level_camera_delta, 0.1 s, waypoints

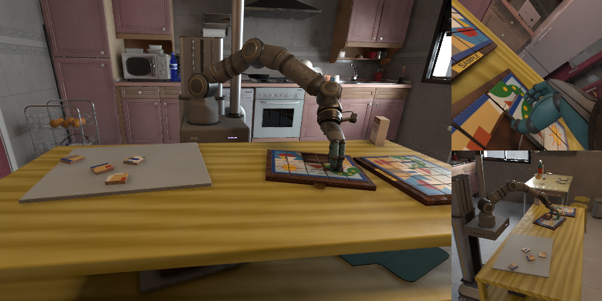R 293 248 601, -3 99 -15, -19 -15 -97, 41, tips 13 12 104, 18 65 105, 3 65 105. Base. Camera 1095, 1 33 94, 100 -2 0

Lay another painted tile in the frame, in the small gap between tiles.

R499500500500499500498t500500500i500500500m500499500 B500501500
